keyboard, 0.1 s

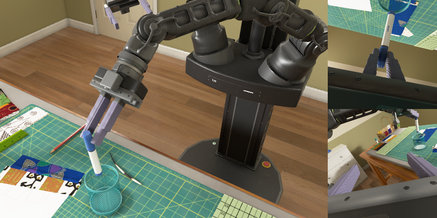R -101 397 987, 39 22 -89, -92 18 -36, 110. L -148 443 465, -44 59 -68, 84 2 -54, 19. Camera 683, 0 62 78, 100 0 0

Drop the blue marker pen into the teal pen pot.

L> a1 f6 w1 k1 x18
